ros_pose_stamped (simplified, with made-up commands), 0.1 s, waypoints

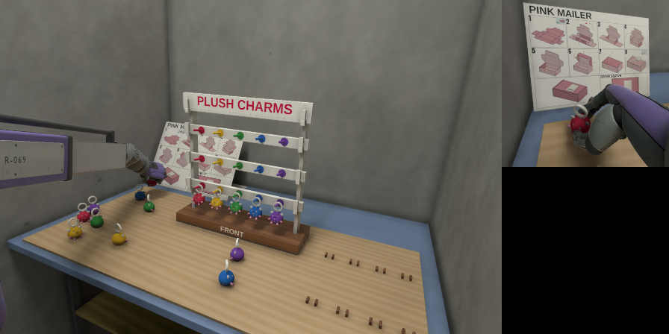R 861 416 68, 29 49 -82, 89 -45 4, 30, tips 15 23 122, 24 67 124, 6 69 122, -8 28 66, -17 31 57. Base. Camera 16 -500 515, 84 46 -30, 49 -87 4
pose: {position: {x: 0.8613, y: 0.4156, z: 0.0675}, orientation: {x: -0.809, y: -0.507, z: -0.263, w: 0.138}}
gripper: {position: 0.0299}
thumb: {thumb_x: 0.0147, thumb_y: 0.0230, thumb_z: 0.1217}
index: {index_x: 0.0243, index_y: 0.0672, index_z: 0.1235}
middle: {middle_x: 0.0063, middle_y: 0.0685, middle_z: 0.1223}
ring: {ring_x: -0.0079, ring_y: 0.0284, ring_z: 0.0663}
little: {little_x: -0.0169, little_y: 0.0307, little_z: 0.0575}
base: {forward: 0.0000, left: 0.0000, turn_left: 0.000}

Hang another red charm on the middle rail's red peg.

pose: {position: {x: 0.8239, y: 0.3965, z: 0.0970}, orientation: {x: -0.814, y: -0.499, z: -0.261, w: 0.147}}
gripper: {position: 0.0152}
thumb: {thumb_x: 0.0166, thumb_y: 0.0311, thumb_z: 0.1206}
index: {index_x: 0.0234, index_y: 0.0583, index_z: 0.1216}
middle: {middle_x: 0.0063, middle_y: 0.0673, middle_z: 0.1219}
ring: {ring_x: -0.0079, ring_y: 0.0284, ring_z: 0.0633}
little: {little_x: -0.0166, little_y: 0.0310, little_z: 0.0575}
base: {forward: 0.0001, left: 0.0001, turn_left: 0.000}
